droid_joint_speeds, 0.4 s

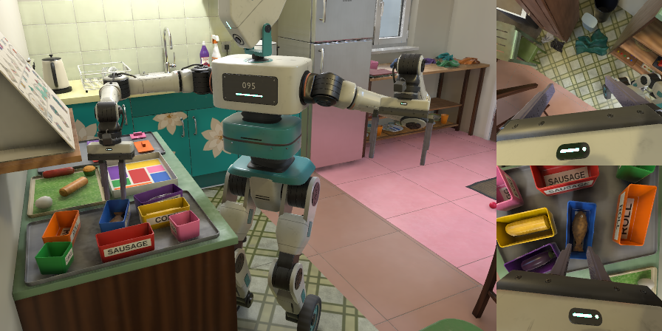R joints 90 51 -91 90 -93 81 10, 538 -281 91, 12 4 -99, 49 -87 2, 38. L joints 127 122 -85 128 -84 116 -172, 226 500 220, 26 0 -97, 0 -100 0, 128. Torso joints 335. Base. Camera 1418 600 675, -83 -40 -39, -42 91 -2

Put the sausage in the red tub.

[0.00, 0.83, -0.01, 0.95, -0.29, 0.05, 0.81, 0.68, 0.00, 0.00, 0.00, 0.00, 0.00, 0.00, 0.00, 0.00, 0.000, 0.000, 0.000, 0.000]
